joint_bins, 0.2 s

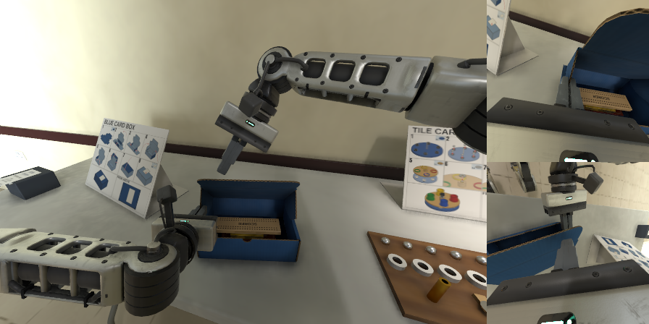R joints 116 17 -98 74 -43 76 55, 462 39 248, -12 50 -86, 4 87 50, 0. L joints 78 41 -95 135 2 -91 92, 472 101 123, 95 -6 -31, -7 -100 -2, 2. Torso joints 245. Base. Camera 132 0 412, 91 -1 -42, -1 -100 0

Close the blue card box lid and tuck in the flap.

128 127 128 128 128 127 129 0 128 128 128 128 128 128 128 0 128 128 128 128
